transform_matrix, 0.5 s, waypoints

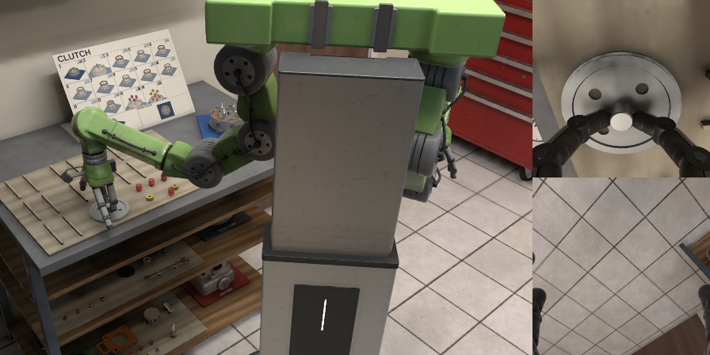R 349 -296 86, 0 0 -100, 0 100 0, 126, tips 18 -74 147, 18 74 147, -18 74 147, -18 -74 147. L 156 585 28, 0 0 -100, 80 60 0, 126, tips 18 98 131, 18 -104 128, -18 -15 145, -18 16 144. Base. Camera -1082 102 976, 83 3 -55, 6 -100 3
right matrix: -1.000 0.000 -0.001 0.349 0.000 1.000 0.000 -0.296 0.001 0.000 -1.000 0.086; gripper: 0.126; thumb: 0.018 -0.074 0.147; index: 0.018 0.074 0.147; middle: -0.018 0.074 0.147; ring: -0.018 -0.074 0.147
left matrix: -0.597 0.802 -0.004 0.156 0.802 0.597 0.003 0.585 0.005 -0.002 -1.000 0.028; gripper: 0.126; thumb: 0.018 0.098 0.131; index: 0.018 -0.104 0.128; middle: -0.018 -0.015 0.145; ring: -0.018 0.016 0.144
base: 0.000 0.000 0.000

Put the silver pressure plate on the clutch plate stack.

right matrix: -1.000 0.000 -0.002 0.349 0.000 1.000 0.001 -0.297 0.002 0.001 -1.000 0.085
left matrix: -0.597 0.802 -0.004 0.157 0.802 0.597 0.003 0.584 0.005 -0.002 -1.000 0.051; index: 0.018 -0.105 0.126; middle: -0.018 -0.004 0.140; ring: -0.018 0.005 0.141
